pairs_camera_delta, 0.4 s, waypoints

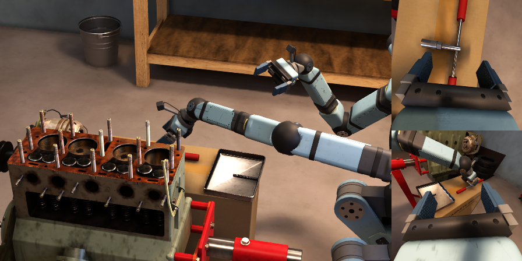R 249 -174 2277, -80 38 -47, -58 -70 42, 94. L -108 21 2279, -67 54 51, 20 -54 82, 94. Camera 2032, 2 -83 -56

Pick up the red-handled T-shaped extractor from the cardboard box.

R: position x=+0 y=+0 z=+0 | L: position x=-9 y=+50 z=+35 rotation rx=+0.5 ry=+0.0 rz=+0.1 grip=-60
